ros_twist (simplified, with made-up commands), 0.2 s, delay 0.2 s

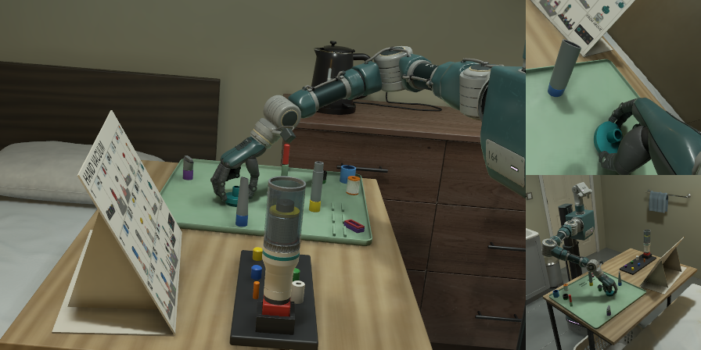R 518 -431 29, 0 0 -100, 100 8 0, 48, tips 15 15 124, 24 78 125, 6 78 125, -10 40 61, -21 40 55. Base. Camera 880 1192 615, -24 -92 -31, -97 23 7

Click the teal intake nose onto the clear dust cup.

twist: {linear: {x: 0.002, y: 0.020, z: 0.174}, angular: {x: 0.01, y: 0.01, z: 0.09}}
gripper: {position: 0.033}
thumb: {thumb_x: 0.000, thumb_y: 0.000, thumb_z: 0.000}
index: {index_x: 0.000, index_y: 0.000, index_z: 0.000}
middle: {middle_x: 0.000, middle_y: 0.000, middle_z: 0.000}
ring: {ring_x: 0.001, ring_y: 0.004, ring_z: -0.006}
little: {little_x: -0.002, little_y: 0.007, little_z: -0.010}
cmd_vel: {linear: {x: 0.000, y: 0.000}, angular: {z: 0.00}}
